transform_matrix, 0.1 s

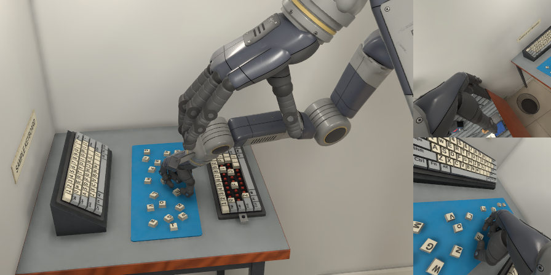R 564 -218 5, 1 -1 -100, 71 -70 1, 13, tips 16 27 105, 18 67 108, 6 43 74, -10 40 66, -22 39 59. L 453 274 475, 0 0 -100, -100 0 0, 96, tips 15 12 123, 21 -106 124, 4 -106 125, -13 -107 122, -28 -104 102. Base. Camera 498 743 750, -1 -85 -52, -100 1 0
right matrix: 0.703 0.711 0.008 0.564 0.711 -0.703 -0.006 -0.218 0.002 0.010 -1.000 0.005; gripper: 0.013; thumb: 0.016 0.027 0.105; index: 0.018 0.067 0.108; middle: 0.006 0.043 0.074; ring: -0.010 0.040 0.066; little: -0.022 0.039 0.059
left matrix: 0.000 -1.000 -0.002 0.453 -1.000 0.000 -0.002 0.274 0.002 0.002 -1.000 0.475; gripper: 0.096; thumb: 0.015 0.012 0.123; index: 0.021 -0.106 0.124; middle: 0.004 -0.106 0.125; ring: -0.013 -0.107 0.122; little: -0.028 -0.104 0.102
base: 0.000 0.000 0.000

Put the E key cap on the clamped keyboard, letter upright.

right matrix: 0.703 0.711 0.004 0.564 0.711 -0.703 -0.001 -0.219 0.002 0.004 -1.000 -0.006; gripper: 0.017; thumb: 0.018 0.023 0.109; index: 0.017 0.067 0.108; middle: 0.006 0.043 0.075; little: -0.021 0.039 0.059
left matrix: 0.000 -1.000 -0.003 0.454 -1.000 0.000 -0.002 0.274 0.002 0.003 -1.000 0.475
